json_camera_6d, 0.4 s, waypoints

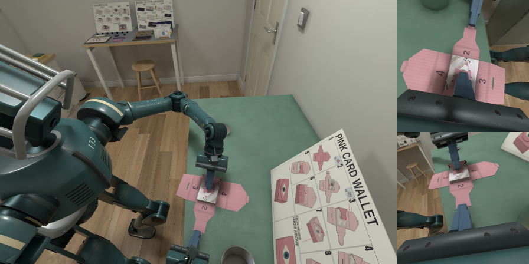R -5 333 612, 26 -25 93, 96 15 -22, 0. L 41 201 714, -10 97 22, -96 -15 24, 0. Base. Camera 680, -6 -71 -70
{"right": {"position": [-0.005, 0.333, 0.612], "rotation": [0.079, -0.956, -0.282, 0.964, 0.146, -0.224], "gripper": 0.000}, "left": {"position": [0.041, 0.201, 0.714], "rotation": [-0.267, 0.185, -0.946, -0.959, -0.151, 0.241], "gripper": 0.000}, "base": [0.000, 0.000, 0.000]}

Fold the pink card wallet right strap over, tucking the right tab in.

{"right": {"position": [-0.005, 0.336, 0.615], "rotation": [0.086, -0.958, -0.273, 0.964, 0.150, -0.221], "gripper": 0.000}, "left": {"position": [0.046, 0.173, 0.710], "rotation": [-0.266, 0.186, -0.946, -0.959, -0.153, 0.240], "gripper": 0.000}, "base": [0.000, 0.000, 0.000]}
